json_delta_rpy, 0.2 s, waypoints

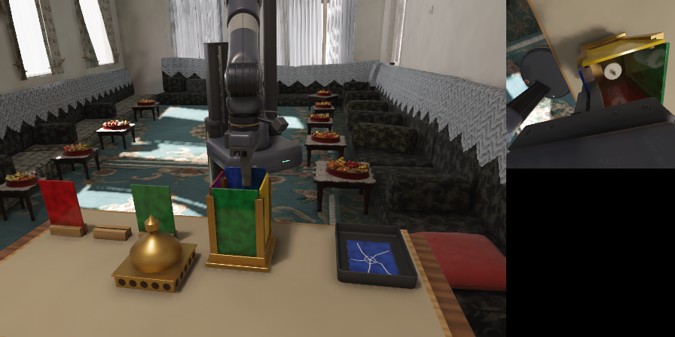R 500 -203 174, 0 0 -100, 81 -59 0, 3. Base. Camera 1194 -503 474, -86 39 -34, 42 91 -3

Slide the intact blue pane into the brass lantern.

{"arm": {"position": {"x": -0.3, "y": 0.8, "z": -9.6}, "rotation": {"roll": -0.5, "pitch": 0.0, "yaw": 0.0}, "grip": 0.00}, "base": {"forward": -0.2, "left": -0.1, "turn_left": 0.0}}
